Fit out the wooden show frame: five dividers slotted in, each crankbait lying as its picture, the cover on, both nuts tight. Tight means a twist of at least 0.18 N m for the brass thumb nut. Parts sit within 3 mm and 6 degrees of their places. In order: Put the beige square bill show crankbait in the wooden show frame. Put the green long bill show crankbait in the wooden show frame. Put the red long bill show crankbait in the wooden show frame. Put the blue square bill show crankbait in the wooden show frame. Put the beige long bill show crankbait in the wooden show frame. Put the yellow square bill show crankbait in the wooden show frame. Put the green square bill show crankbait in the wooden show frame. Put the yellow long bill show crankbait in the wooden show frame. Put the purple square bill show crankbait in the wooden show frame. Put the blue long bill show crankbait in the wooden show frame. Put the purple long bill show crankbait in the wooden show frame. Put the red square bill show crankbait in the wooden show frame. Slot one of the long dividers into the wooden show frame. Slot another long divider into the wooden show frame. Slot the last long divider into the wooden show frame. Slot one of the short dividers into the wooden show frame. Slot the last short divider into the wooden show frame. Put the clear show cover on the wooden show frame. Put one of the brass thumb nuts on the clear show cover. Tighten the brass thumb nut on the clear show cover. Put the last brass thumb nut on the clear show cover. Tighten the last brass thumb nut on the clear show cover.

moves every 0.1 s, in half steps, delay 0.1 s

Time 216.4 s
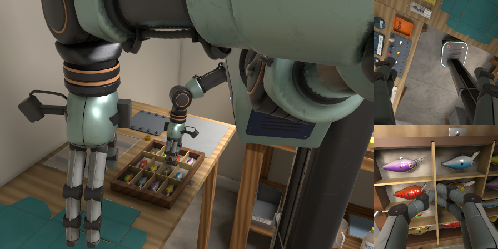C527 R497679528495599487464486408000t500492645i512507647m488507647e567580549 L476574345500600500503500600126t500575645i512426647m488426647e535502294

hold
Rm500493497
hold
R502500500
R500508500502500500500
R500512500504500499500
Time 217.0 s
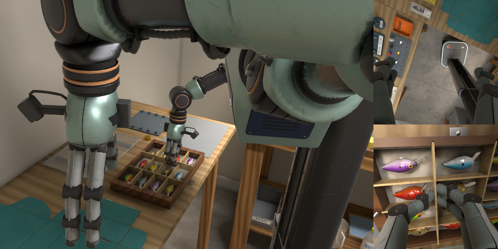C527 R497679528495599488464487408000t500492645i512507646m488507647e567581548 L475574346500600500503500600126t500575645i512426647m488426647e535502294

R502508498
hold
hold
hold
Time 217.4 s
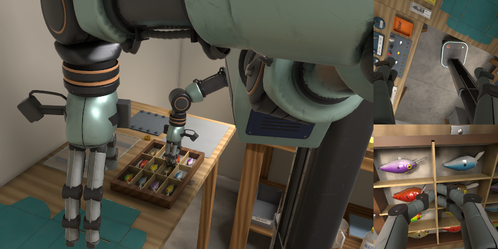C527 R497681528496599490464489407000t500492645i512507646m488507647e568584545 L476574345500600500503500600126t500575645i512426647m488426647e535502294

R500498500t500504499i500497499m500496499
R500496498t500499500i500499500m500499500
R497494497t500499500i500502500m500502500
R497492495t500497500i500503500m500503500
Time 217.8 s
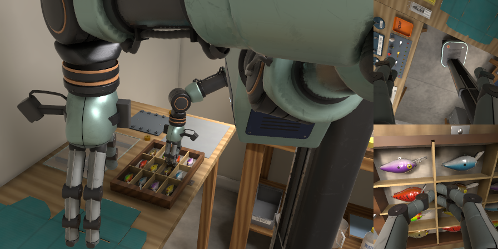C527 R497681528496599490464489407000t500491646i512508647m488508647e568584545 L475574346500600500503500600126t500575645i512426647m488426647e535502294

R499490496t500497500i500504500m500504500
R502486498t500496499i500506500m500506500
R502482502t500496499
R503480503t500498499
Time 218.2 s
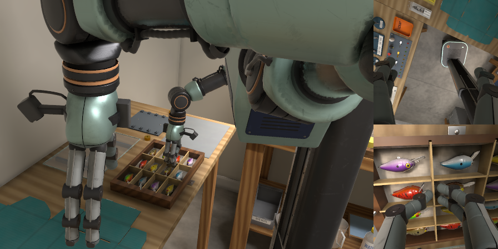C527 R497679527496599490464489407007t500486646i512511647m488511647e568582547 L475574346500600500503500600126t500575645i512426647m488426647e535502294

hold
hold
R502498500
hold
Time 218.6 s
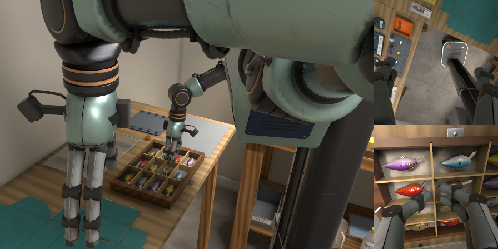C527 R497676527496599490464489407013t500484645i512514647m488514647e566579550 L475574346500600500503500600126t500575645i512426647m488426647e535502294

R502494500t500496500i500504500m500505500
R498478500500502500500t500489500i500511500m500511500
R490464502500508500500t500490500i500510500
R465472510502524498500
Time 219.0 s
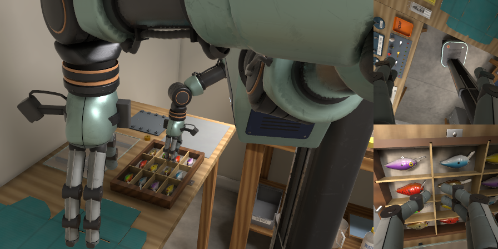C527 R497674527495599490463489408020t500481645i512518647m488518647e565576552 L476574346500600500503500600126t500575645i512426647m488426647e535502294

R434484517501542496500
R405492525501558496500
R388494529503568495500
R377494529503576495500
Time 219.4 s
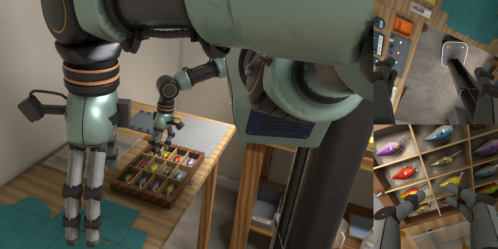C527 R483670531495600492438491422034t500474645i512525647m488525647e559584549 L476574346500600500503500600126t500575645i512426647m488426647e535502294

R372492530503580495500
R370492533503582495500
R370492533503580495500
R376494534505576495500
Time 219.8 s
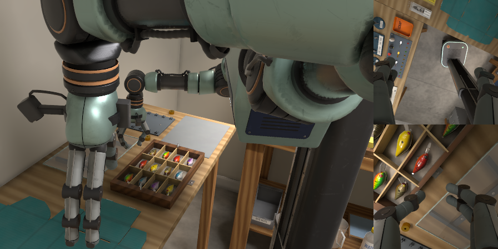C527 R456669537496600496405495470034t500474645i512525647m488525647e537603533 L475574346500600500503500600126t500575645i512426647m488426647e535502294

R382492532505574495500
R403492526503562497500
R423496521503550497500
R452508517504532499500
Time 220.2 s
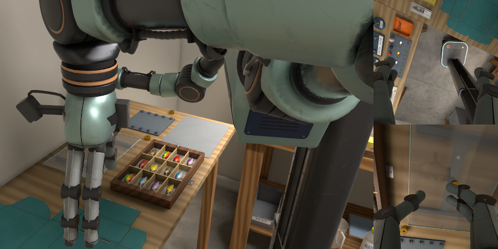C527 R430668543499600498402500522034t500474645i512525647m488525647e507602522 L475574346500600500503500600126t500575645i512426647m488426647e535502294

R475516510504516501500
R495514505502506502500
hold
hold
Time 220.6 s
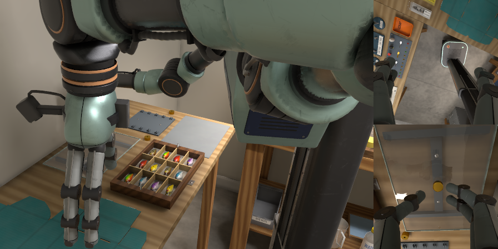C527 R423671545500600500407500537034t500474645i512525647m488525647e497597519 L475574346500600500503500600126t500575645i512426647m488426647e535502294

hold
R500512500
R500528500
R500534500
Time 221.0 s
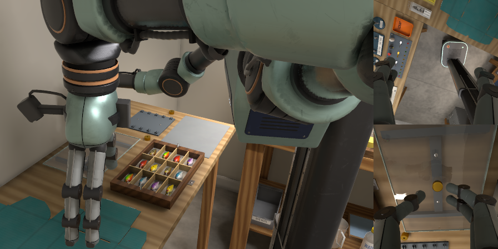C527 R423672545500600500407500537034t500474645i512525647m488525647e497597519 L475574346500600500503500600126t500575645i512426647m488426647e535502294

R502536500
R502526498
R504512499
hold
